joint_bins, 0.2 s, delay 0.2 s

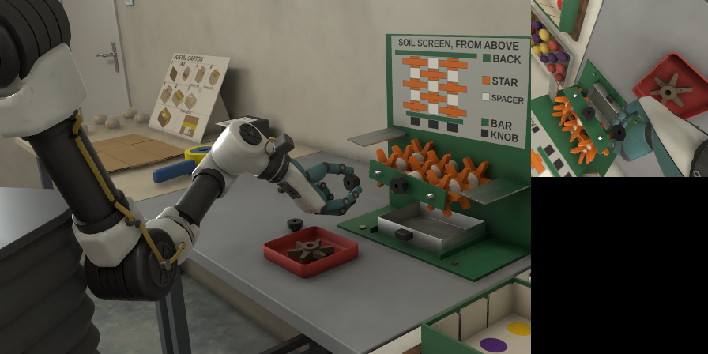R joints 16 5 89 -39 -71 -149, 533 -423 127, 77 -64 -3, -24 -25 -94, 22, tips 15 27 124, 24 62 126, 6 66 125, -10 43 56, -22 42 51. Torso joints 365. Base. Camera -504 -651 480, 89 34 -30, 33 -94 -8

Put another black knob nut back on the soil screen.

129 130 125 127 130 127 18 128 128 128 128 128 128 128 128 128 128 128 128 128 128 128 128 128 128 128
